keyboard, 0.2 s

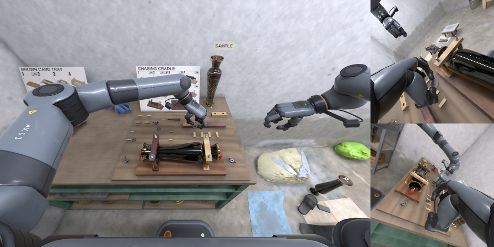R 353 379 332, -23 97 5, -96 -24 17, 17, tips 17 23 107, 26 70 109, 6 44 75, -13 40 66. L 54 455 406, 0 100 -2, -95 0 32, 7, tips 17 -29 108, 25 -61 109, 6 -44 65, -13 -42 58. Base. Head 0 47. Camera 600, 0 73 68, 100 0 0

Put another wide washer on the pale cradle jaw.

R> x1 L> d15 r19 s17 q12 j1 x7
